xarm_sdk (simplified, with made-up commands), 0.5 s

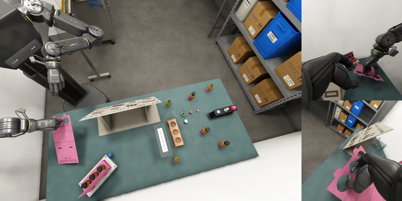R 470 -189 103, -12 12 -99, 71 70 0, 2, tips 15 27 92, 16 46 90, 5 38 52, -9 36 47, -18 35 43. L 423 -65 236, 8 -58 -81, -88 34 -33, 32, tips 13 -18 104, 20 -61 105, 5 -63 105, -8 -33 55, -18 -32 50. Base. Camera 1002 -28 853, -22 30 -93, 82 57 -1
right.set_servo_cartesian([470.3, -188.5, 103.0, -179.8, -9.5, 134.5])
right.set_gripper_position(21)
right.move_thumb(15.1, 27.2, 92.0)
right.move_index(15.7, 45.6, 90.4)
right.move_middle(5.0, 38.0, 52.4)
right.move_ring(-8.5, 36.1, 47.3)
right.move_little(-18.1, 34.6, 42.6)
left.set_servo_cartesian([423.4, -65.3, 235.6, -157.6, -29.0, -122.4])
left.set_gripper_position(333)
left.move_thumb(12.8, -17.8, 104.0)
left.move_index(19.6, -61.5, 105.0)
left.move_middle(5.3, -62.5, 104.8)
left.move_ring(-8.4, -33.5, 55.0)
left.move_little(-17.9, -32.5, 49.7)
base.move(0.0, 0.0, 0.0)

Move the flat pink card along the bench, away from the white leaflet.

right.set_servo_cartesian([462.2, -180.1, 68.2, -179.8, -13.2, 134.3])
right.set_gripper_position(0)
right.move_thumb(16.2, 38.4, 85.8)
right.move_index(16.7, 39.0, 86.9)
right.move_middle(5.0, 37.6, 52.7)
right.move_ring(-8.7, 35.6, 46.8)
right.move_little(-17.7, 34.3, 42.9)
left.set_servo_cartesian([437.1, -75.5, 113.5, -150.8, -8.8, -137.1])
left.set_gripper_position(367)
left.move_thumb(12.9, -15.8, 104.1)
left.move_index(19.6, -62.9, 105.1)
left.move_middle(5.3, -63.5, 104.8)
left.move_ring(-8.5, -33.5, 54.8)
left.move_little(-17.6, -32.5, 49.7)
